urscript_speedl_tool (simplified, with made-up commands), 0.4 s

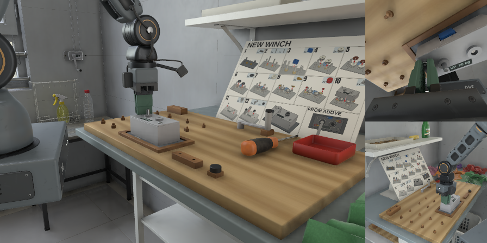R -99 133 684, 0 100 0, 34 0 -94, 8. Camera 219, 0 24 97, 100 0 0

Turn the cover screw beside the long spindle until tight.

speedl(in_tool([0.009, -0.023, 0.001, 0.00, 0.00, 2.07]), a=5)
rq_move(255)
